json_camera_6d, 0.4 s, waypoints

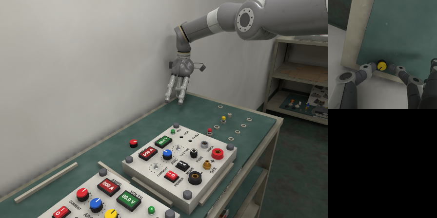R 85 -73 1082, -2 89 45, -35 41 -84, 31, tips 0 -29 175, 30 124 157, 0 25 177, -30 124 157. Base. Camera 501, -5 -88 -48
{"arm": {"position": [0.085, -0.073, 1.082], "rotation": [0.937, 0.171, -0.306, -0.350, 0.414, -0.840], "gripper": 0.031, "thumb": [0.000, -0.029, 0.175], "index": [0.030, 0.124, 0.157], "middle": [0.000, 0.025, 0.177], "ring": [-0.030, 0.124, 0.157]}, "base": [0.000, 0.000, 0.000]}

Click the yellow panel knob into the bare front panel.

{"arm": {"position": [0.086, -0.068, 1.084], "rotation": [0.937, 0.171, -0.306, -0.350, 0.414, -0.840], "gripper": 0.020, "thumb": [0.000, -0.023, 0.176], "index": [0.030, 0.125, 0.157], "middle": [0.000, 0.020, 0.178], "ring": [-0.030, 0.125, 0.158]}, "base": [0.000, 0.000, 0.000]}
